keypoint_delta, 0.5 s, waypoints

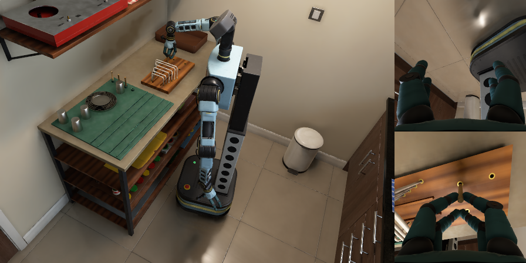R -86 1172 1878, 0 100 1, 64 0 77, 4, tips 18 -9 130, 19 11 130, -19 4 130, -19 -6 130. L 253 1647 990, 32 95 -2, -53 19 82, 112, tips 19 66 131, 19 -66 131, -19 -66 131, -19 66 131. Base. Camera 2128, 7 72 69, 100 -10 0

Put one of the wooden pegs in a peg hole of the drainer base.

R500512500502500503496500496t500511495i500482491m500483490r500517490 L500500499 B500501500
